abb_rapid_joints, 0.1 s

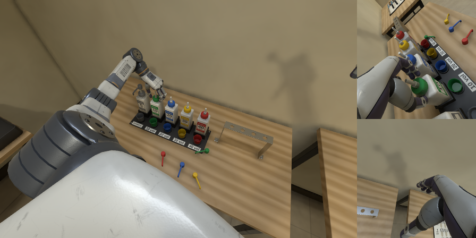R joints 104 18 -75 82 -113 94 -120, 625 -26 573, 0 0 -100, 100 0 0, 96, tips 15 -12 123, 21 106 124, 4 106 125, -13 107 122, -28 104 102. L joints 23 52 4 52 82 -99 -101, 457 560 181, 1 -3 -100, -29 96 -3, 48, tips 16 -15 124, 23 -78 125, 6 -79 125, -10 -41 62, -21 -39 56. Torso joints 849. Base. Head 44 52. Camera 104 52 773, 44 42 -79, 69 -72 0
T_ROB_R: MoveAbsJ [103.8,17.7,-75.1,81.8,-113.0,93.8,-119.6], vmax, fine, tool0;
T_ROB_R: g_MoveTo 96.0;
T_ROB_R: Set_thumb [15.0,-12.0,123.1];
T_ROB_R: Set_index [21.1,105.6,124.2];
T_ROB_R: Set_middle [4.0,106.3,125.3];
T_ROB_R: Set_ring [-12.5,106.7,121.6];
T_ROB_R: Set_little [-28.1,104.4,102.2];
T_ROB_L: MoveAbsJ [23.4,51.9,3.8,52.3,81.9,-98.7,-101.0], vmax, fine, tool0;
T_ROB_L: g_MoveTo 48.3;
T_ROB_L: Set_thumb [16.4,-15.2,124.5];
T_ROB_L: Set_index [23.4,-78.3,125.4];
T_ROB_L: Set_middle [5.7,-78.7,124.9];
T_ROB_L: Set_ring [-10.0,-40.9,61.5];
T_ROB_L: Set_little [-21.2,-39.0,55.7];
Set_torso [849.2];
Set_base [0.0,0.0,0.0];
Set_head [43.9,52.2];

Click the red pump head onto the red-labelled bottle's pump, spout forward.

T_ROB_R: MoveAbsJ [103.8,17.7,-75.1,81.9,-112.9,93.8,-119.5], vmax, fine, tool0;
T_ROB_R: Set_thumb [14.9,-12.0,123.1];
T_ROB_L: MoveAbsJ [23.0,52.9,4.6,54.8,82.7,-100.0,-98.7], vmax, fine, tool0;
T_ROB_L: g_MoveTo 47.5;
T_ROB_L: Set_thumb [15.9,-14.9,124.4];
T_ROB_L: Set_index [23.3,-77.8,125.7];
T_ROB_L: Set_middle [5.9,-78.2,125.0];
T_ROB_L: Set_ring [-10.0,-41.1,64.2];
T_ROB_L: Set_little [-20.7,-39.3,57.4];
